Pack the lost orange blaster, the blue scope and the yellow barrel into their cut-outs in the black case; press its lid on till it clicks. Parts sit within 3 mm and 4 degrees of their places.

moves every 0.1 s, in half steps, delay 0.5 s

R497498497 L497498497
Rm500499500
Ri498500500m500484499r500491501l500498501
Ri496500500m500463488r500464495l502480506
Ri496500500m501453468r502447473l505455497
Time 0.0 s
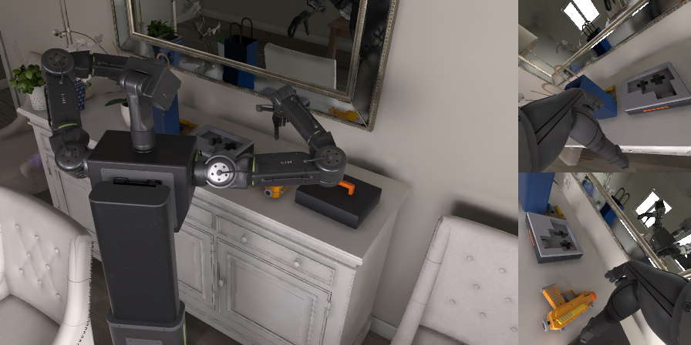C535 R519715618500600500506500600080t513490603i518589604m503590605r489590602l476588586e552694531 L418708643500600500494500400081t513510603i518411604m503410605r489410602l476412586e345653592

Ri497500500m502466463r502458456l506449473
Rr502481463l503469461
Rl502491469
Rm500499495l500500489
Rm500500496r500501496l501500496
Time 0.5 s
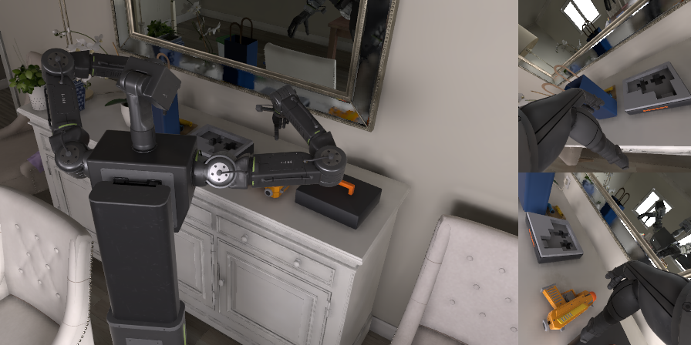C535 R519715618500600500506500600064t513490603i514589604m504544583r490542586l480552589e552694531 L418708643500600500494500400081t513510603i518411604m503410605r489410602l476412586e346653592

R506502503500504500500t500506501i500495501r500501497
R517508511500512503500t500511501i500489501
R533518521499522507500t500512501i500488501
R546524527497530509500t500512500i500487500
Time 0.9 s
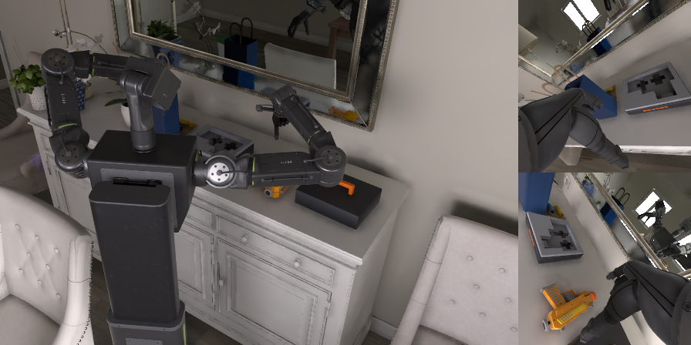C535 R519715618500600500506500600060t513489603i513589604m505536565r491533558l482532552e552694531 L418708643500600500494500400081t513510603i518411604m503410605r489410602l476412586e346653592

R556530529499538510500t500511500i500494500
R560532527497540511500t500510500i500490500m500500499r500500499l500500499
R561534523497542511500t500502500i500497500m501500500r501500500e500500511
R560532519497542511500t500505500i500494500m500500499r500500499e502502513
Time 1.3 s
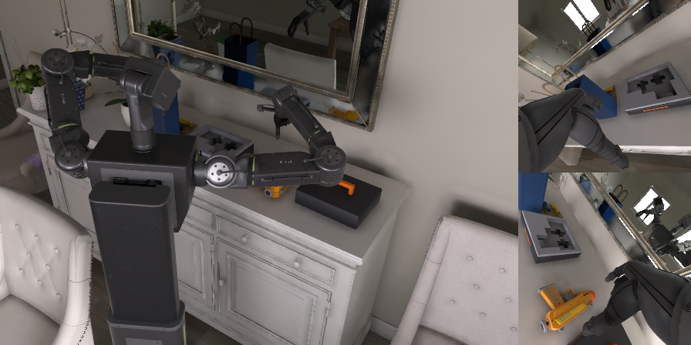C535 R523717620497600499515501599043t513501605i513577605m505537563r492534556l482532551e552693531 L418708643500600500494500400081t513510603i518411604m503410605r489410602l476412586e346653592

R558534512497542511500t501517497i501483497m500500498r500500498l500501498e502506507
R555532506499542510500t500503500i500496500m499500500r499500500l500501500
R555534500497542509500t500495500i500506500m500500501r500500501l500500501
R555532495496542510500 L497500497
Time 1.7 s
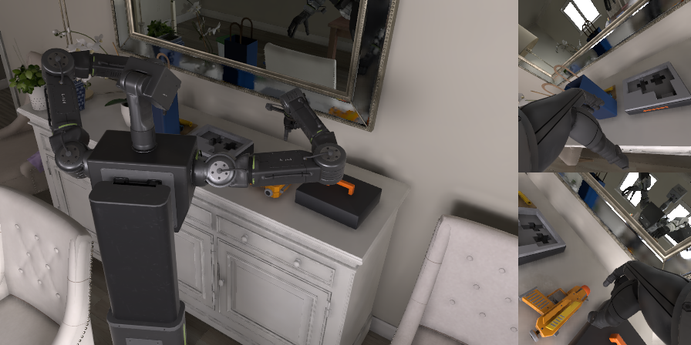C535 R532722625490600499535505594029t513511605i513568605m505537562r492534555l482532550e551692533 L418708643500600500494500400081t513510603i518411604m503410605r489410602l476412586e346653592

R552534489497542511500
R551534482497542511500
R549534478497542511500
R549532472496542510500
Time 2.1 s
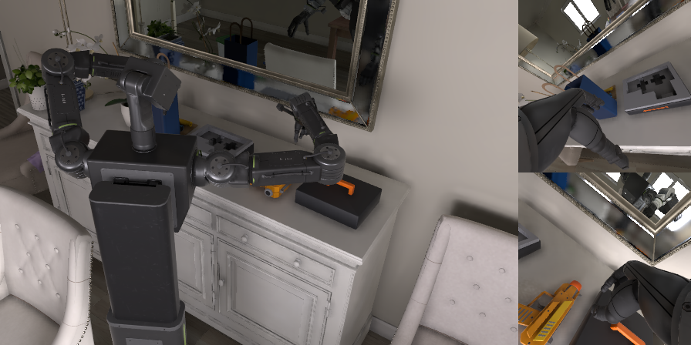C535 R544729627482598501560510580024t513514604i513564605m505537562r492534555l482533550e551694533 L418708643500600500494500400081t513510603i518411604m503410605r489410602l476412586e345653592

R546532467496542510500
R546532461496542510500
R544534454497542511500
R543534450497542511500
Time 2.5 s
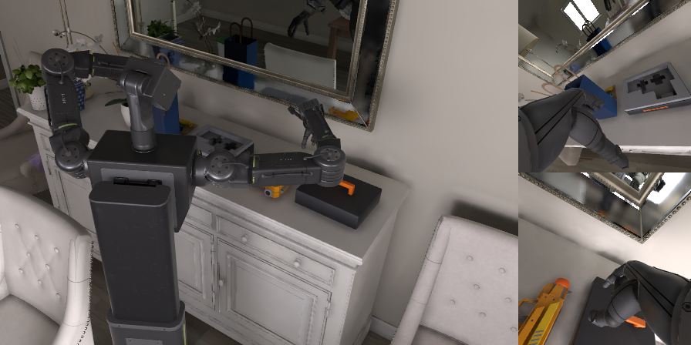C535 R552735625476597504575516564028t513511604i513568605m505537562r492534555l482533550e552696532 L418708643500600500494500400081t513510603i518411604m503410605r489410602l476412586e345653592

R541532445497540511500
R538532443496540510500e499512469
R531528447497534509500e499506469
R525522454496528507500e498500476
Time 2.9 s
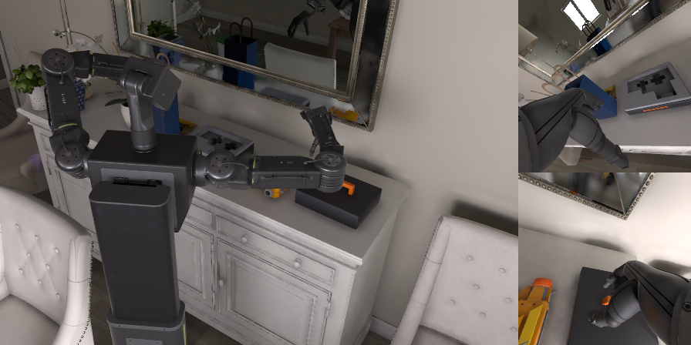C535 R561742618470595509589524539029t513511604i513568605m505537562r492534555l482533550e552699528 L418708643500600500494500400081t513510603i518411604m503410605r489410602l476412586e345653592

R514512469e500498483
R505504483499508501500e500498494
hold
hold
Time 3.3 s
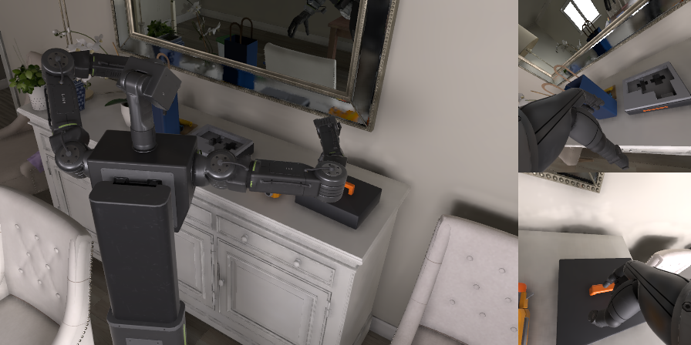C535 R568747610467593515593530519029t513511604i513568605m505537562r492534555l482533550e551702522 L418708643500600500494500400081t513510603i518411604m503410605r489410602l476412586e345652593

hold
hold
hold
R497496497
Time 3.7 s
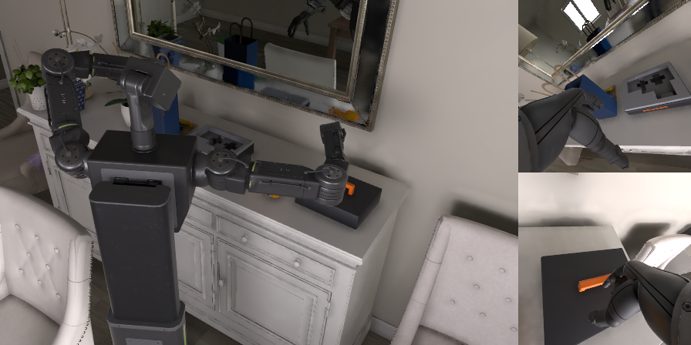C535 R570749606466593516594532512029t513511604i513568605m505537562r492534555l482533550e551702520 L418708643500600500494500400081t513510603i518411604m503410605r489410602l476412586e345653592

R496494496
hold
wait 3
B501499505
B503497514
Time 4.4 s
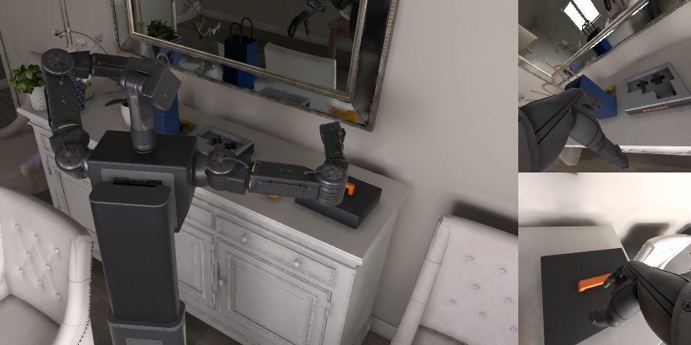C535 R569749606466593516594532512029t513511604i513568605m505537562r492534555l482533550e551702520 L418708643500600500494500400081t513510603i518411604m503410605r489410602l476412586e345653592

B505494525
B506492535
B508490544
B510488552
B512487560
B513486567
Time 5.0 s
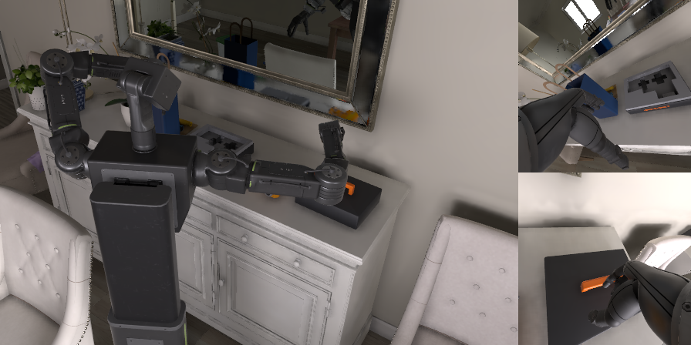C535 R568748610466593515593532515029t513511604i513568605m505537562r492534555l482533550e552702526 L415708644500600500496500400081t513510603i518411604m503410605r489410602l476412586e344653591

R496498499 B515484572
B516483577
B516483580
B516483582
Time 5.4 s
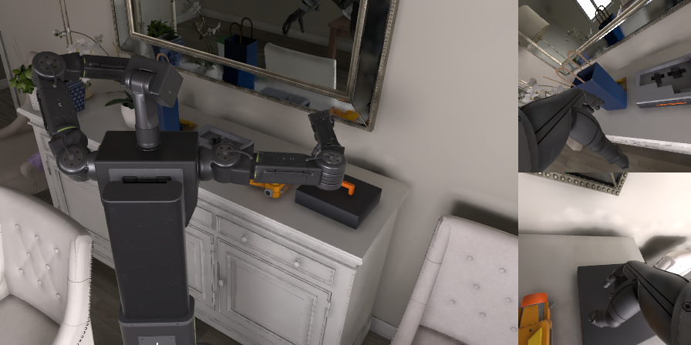C535 R556749637463593509590532530029t513511604i513568605m505537562r492534555l482533550e554702549 L400708646500600500513500401081t513510603i518411604m503410605r489410602l476412586e338653582

B516482582
B516482581
B516483578
B515484575
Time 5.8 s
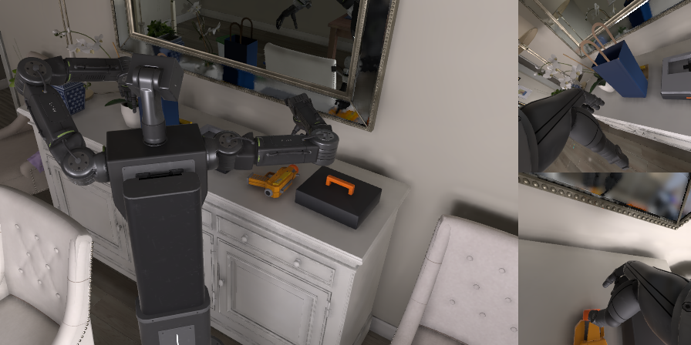C535 R532749671462593501581532549029t513511604i513568605m505537562r492534555l482533550e550702585 L378708644500600500534500406081t513510603i518411604m503410605r489410602l476412586e332653568

B514485570
B513486564
B512488557
B509489549
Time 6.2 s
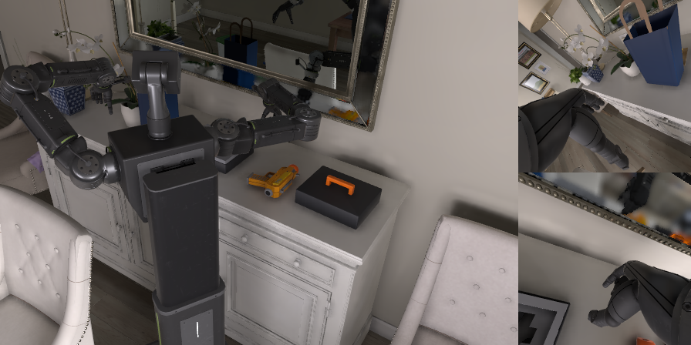C535 R499749699463593492567532567029t513511604i513568605m505537562r492534555l482533550e537702620 L356708636500600500556500417081t513510603i518411604m503410605r489410602l476412586e329653552

B507491540
B506493530
B504496520
B502498510
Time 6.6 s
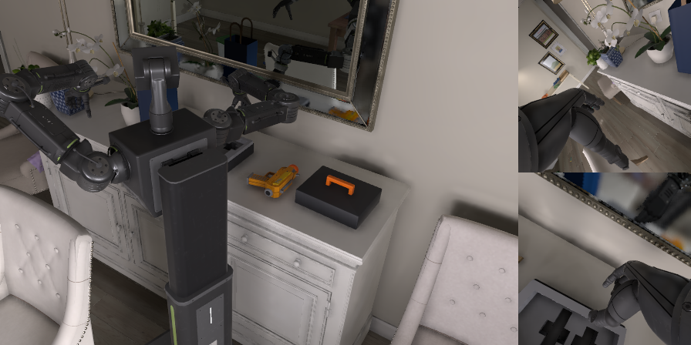C535 R467749716466593485553532579029t513511604i513568605m505537562r492534555l482533550e520702646 L339708627500600500571500429081t513510603i518411604m503410605r489410602l476412586e330653539

hold
hold
hold
hold
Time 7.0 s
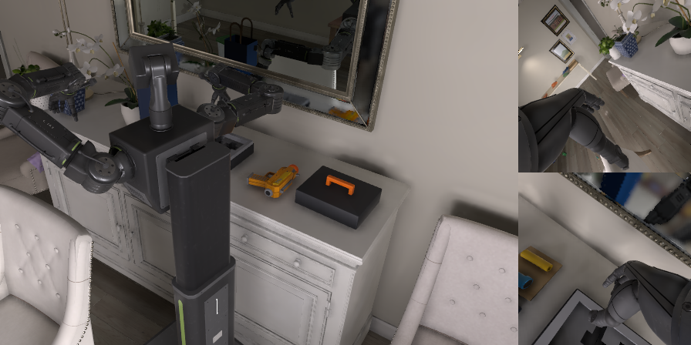C535 R451749722467593482545532583029t513511604i513568605m505537562r492534555l482533550e511702657 L332708621500600500577500437081t513510603i518411604m503410605r489410602l476412586e331653532

hold
hold
hold
hold
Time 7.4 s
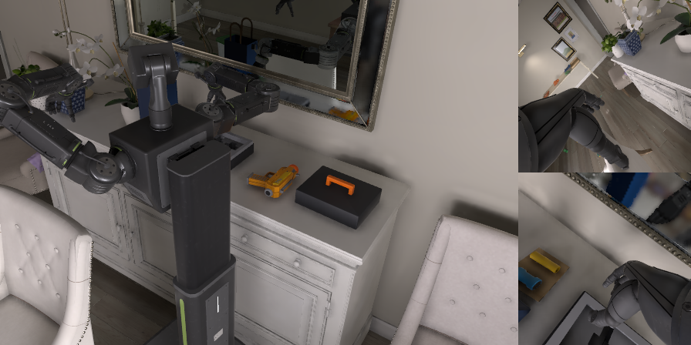C535 R450749722467593482545532584029t513511604i513568605m505537562r492534555l482533550e510702657 L332708621500600500578500437081t513510603i518411604m503410605r489410602l476412586e331653532

R486506512
R468518530
R446532553
R432544571
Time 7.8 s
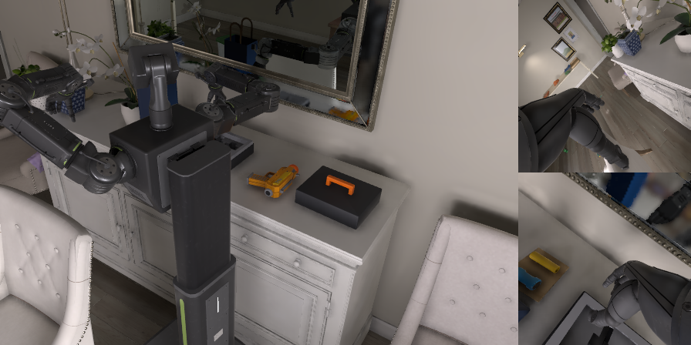C535 R450749722467593482545532583029t513511604i513568605m505537562r492534555l482533550e510702657 L332708621500600500578500437081t513510603i518411604m503410605r489410602l476412586e331653532

R421550579
R418552579
R424552568
R430550555504498501500
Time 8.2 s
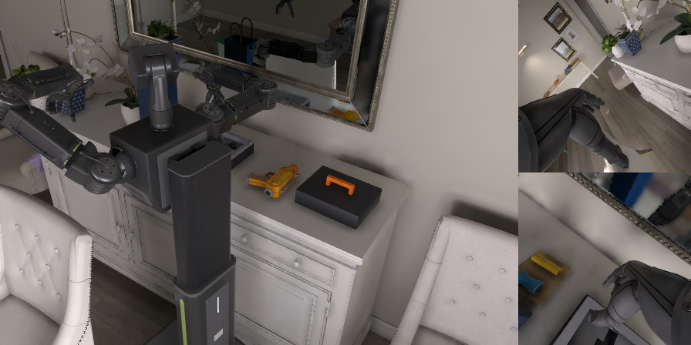C535 R446752727467593481544533583029t513511604i513568605m505537562r492534555l482533550e504700662 L332708621500600500578500437081t513510603i518411604m503410605r489410602l476412586e331653532

R436548544e395514529
R440548534e399522522
R445544525e406524515
R456540516
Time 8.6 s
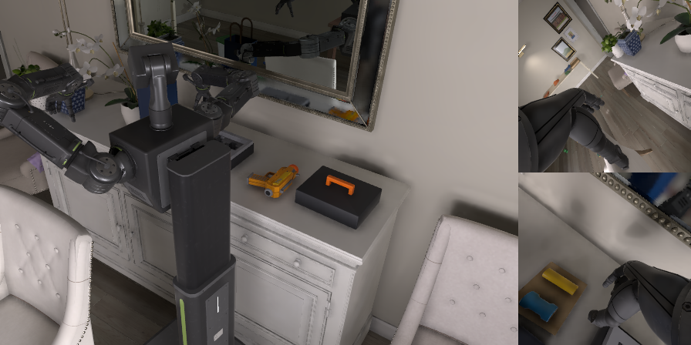C535 R430762743467592480544533583029t513511604i513568605m505537562r492534555l482533550e484696673 L332708621500600500578500437081t513510603i518411604m503410605r489410602l476412586e331653532

R473524508
R489512500
hold
hold
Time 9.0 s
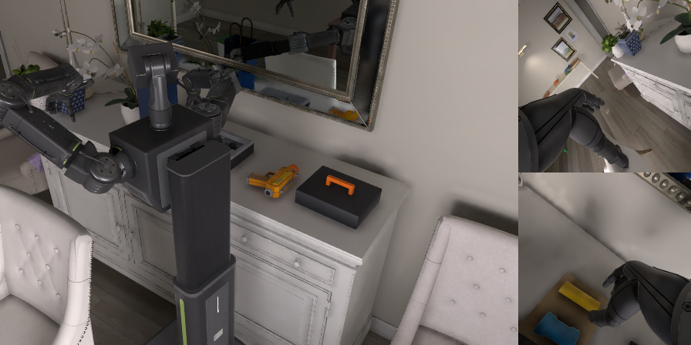C535 R420771749467592481543533584029t513511604i513568605m505537562r492534555l482533550e467699677 L332708621500600500578500437081t513510603i518411604m503410605r489410602l476412586e331653532

R500496497
hold
hold
R498508493500502500500t500503500i500497500
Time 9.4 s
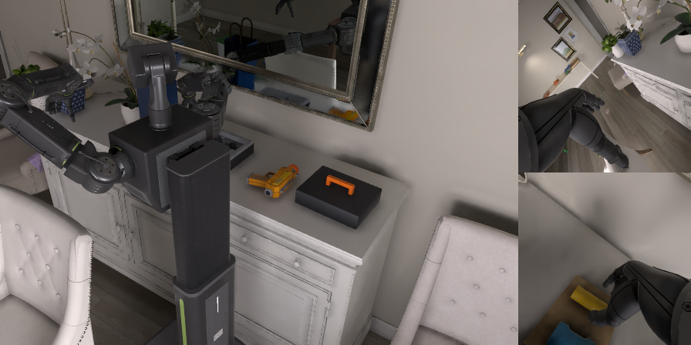C535 R417774750467593482543532584029t513511604i513568605m505537562r492534555l482533550e462701677 L332708621500600500578500437081t513510603i518411604m503410605r489410602l476412586e331653532

R498518490t500506500i500495500
R497526489
R497526489t500504500i500496500
R496520490t500504500i500496500
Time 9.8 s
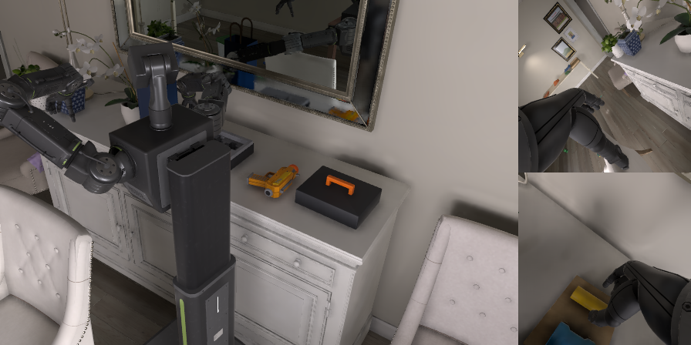C535 R417774750467593482543532584028t513511604i513568605m505537562r492534555l482533550e461702677 L332708621500600500578500437081t513510603i518411604m503410605r489410602l476412586e331653532

R497512492499500499500i500496500
Rt500503500
R501500496500500500500t499504500i499497500
R501498496i499497500
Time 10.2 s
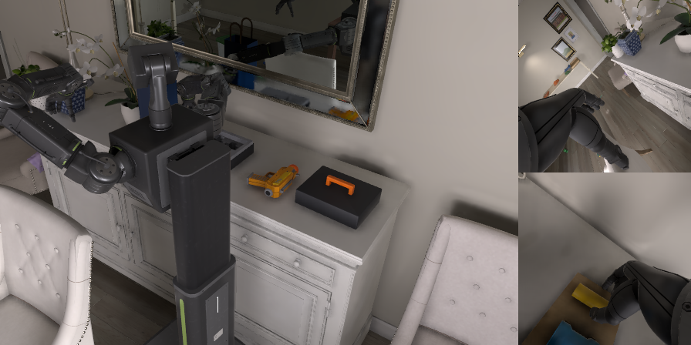C535 R416778749467593482544532584021t513516604i513563605m505537562r492534555l482533550e460703677 L332708621500600500578500437081t513510603i518411604m503410605r489410602l476412586e331653532

Rt500504500i500497500
Rt500504500i500496500
R501492496t500504500i500496500
R507474501t500499500i500500501
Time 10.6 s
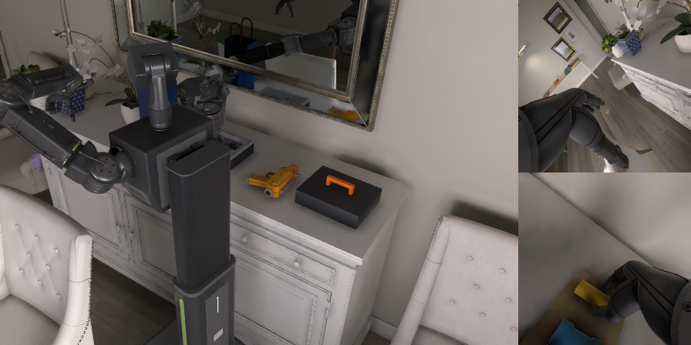C535 R416780749467593481544533584015t513520604i513559605m505537562r492534555l482533550e459704677 L332708621500600500578500437081t513510603i518411604m503410605r489410602l476412586e331653532

R516450504500498500500t501505499i501495499l500500499
R540430496501492499500t501511497i502489497m500500497r500500498l500500498
R562420482504484498500t501515495i502486495l501500498
R581424462506474500500r500500497l501500498
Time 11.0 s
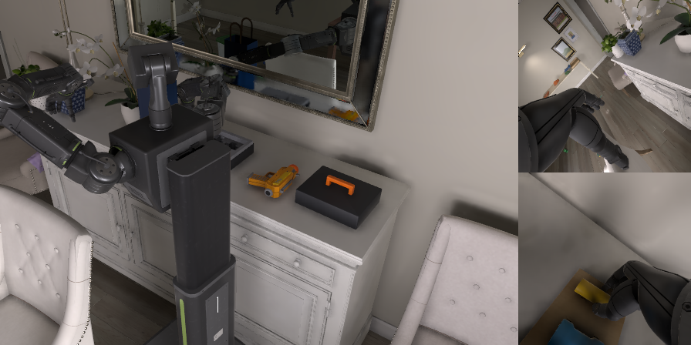C535 R416780748467592481544533584010t512523605i512556605m505537562r492534555l482533550e460704677 L332708621500600500578500437081t513510603i518411604m503410605r489410602l476412586e331653532

R588436446506466500500t501515496i502486496m500500497l501501498
R578454439507460501500i502486496r500500498
R562470438509456503500m500500497r500500498l500500498
R548482438509454503500m500500497r500500498l500500498
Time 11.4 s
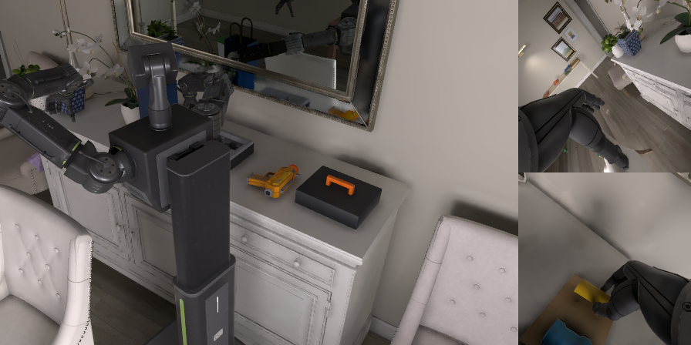C535 R422770749468593481541531586008t513525604i513555605m505537560r492534554l482533548e469699676 L332708621500600500578500437081t513510603i518411604m503410605r489410602l476412586e331653532

R541486440509454503500
R536490443509454503500m500500498r500500498l500500498
R534492444510454504500
R531494444510454504500e554526452
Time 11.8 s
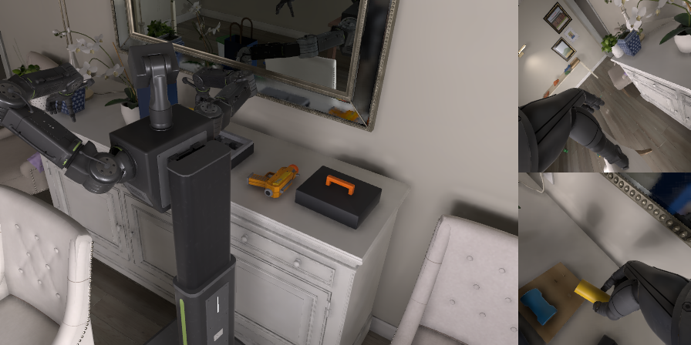C535 R436761739472594479521527594008t512525604i513555605m505537557r492534551l483534546e492697670 L332708621500600500578500437081t513510603i518411604m503410605r489410602l476412586e331653532

R529496444510454504500m500501499r500501499l500501499e551524455
R526498444509454505500e544522457
R526500444507456504500e540522455
R524498446510456504500e539522454
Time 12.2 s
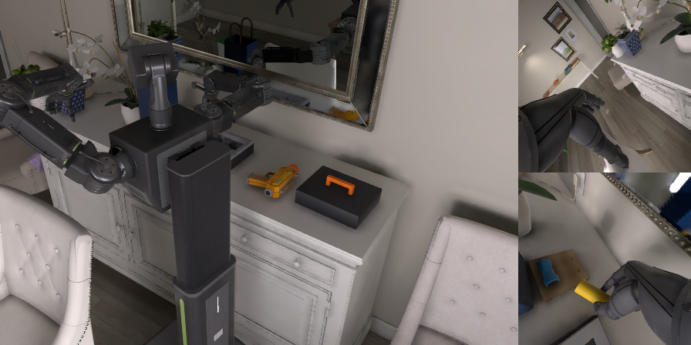C535 R443759730477595478493521598008t512525604i513555605m506537554r492533549l482533544e506700661 L332708621500600500578500437081t513510603i518411604m503410605r489410602l476412586e331653532

R524498446510454504500t502514495r499501499l500501500
R526500444510454504500
R526500444510454504500
R527500446510456504500
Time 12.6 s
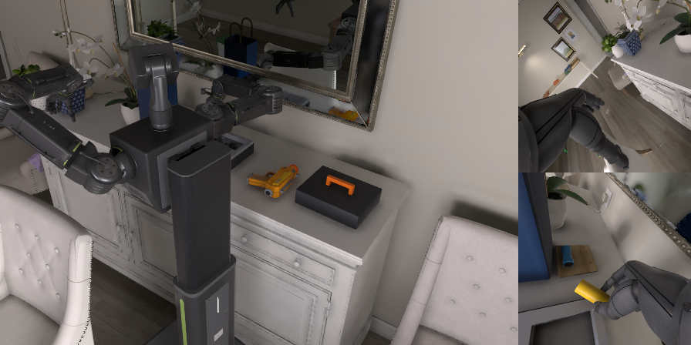C535 R448759719481596478463514592008t512525604i513555605m506538553r492534548l482534543e515704653 L332708621500600500578500437081t513510603i518411604m503410605r489410602l476412586e331653532

R526502447509456503500
R524504449507456504500
R523510450507458504500
R518520461506468503500
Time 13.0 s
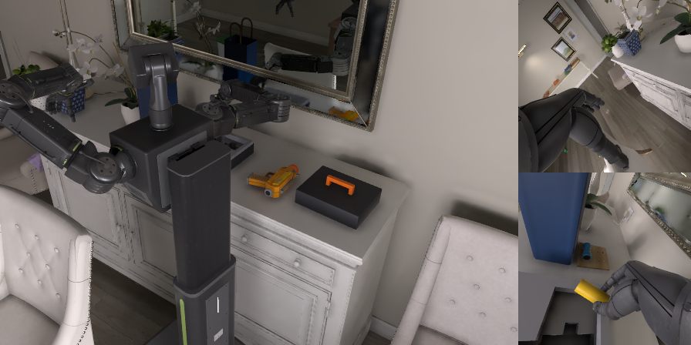C535 R452759711485597480442507581008t513525604i513555605m506538553r491535547l482535543e521708644 L332708621500600500578500437081t513510603i518411604m503410605r489410602l476412586e331653532

R512528473504480501500e504516487
R505524486501490501500e500514494
hold
hold
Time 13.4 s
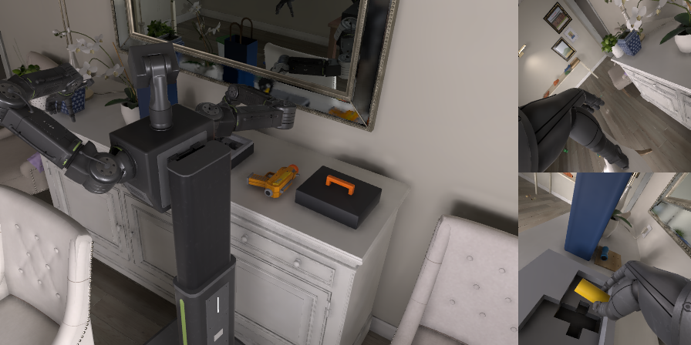C535 R457761702488598482421501561008t513525604i513555605m506538553r491535547l482535543e525711637 L332708621500600500578500437081t513510603i518411604m503410605r489410602l476412586e331653532

hold
hold
R501510496
R503522494501500499500
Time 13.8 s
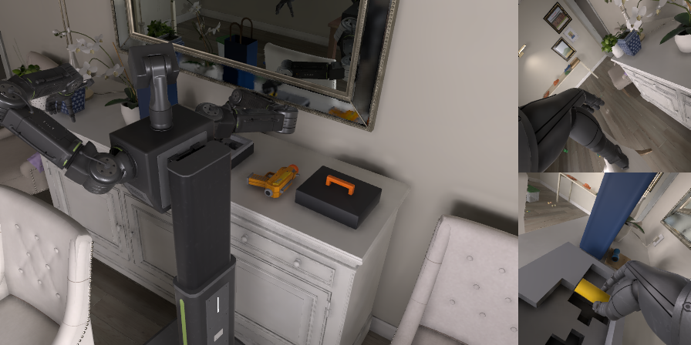C535 R458765700488598483417500555008t513525604i513555605m506538553r491535547l482535543e526713635 L332708621500600500578500437081t513510603i518411604m503410605r489410602l476412586e331653532

R504530496
R501530496
R500526497
R500522497
R501514496
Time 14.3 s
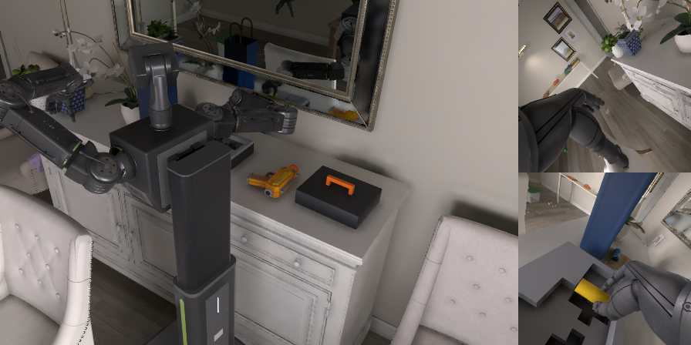C535 R458766699488598483417500556008t513525604i513555605m506538553r491535547l482535543e525713635 L332708621500600500578500437081t513510603i518411604m503410605r489410602l476412586e331653532

hold
hold
hold
R500514497t501511497i502489497r500501500
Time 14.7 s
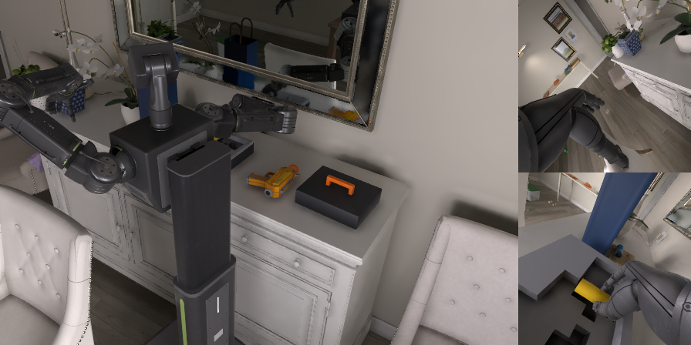C535 R459771699489598483417500555008t513525604i513555605m506538553r491535547l482535543e525714636 L332708621500600500578500437081t513510603i518411604m503410605r489410602l476412586e331653532

R500528497t500504499i500496499
R500530497t500499500i500501500r500499500
R500522497t500499500i500501500r500499500
Rt500498500i500502500
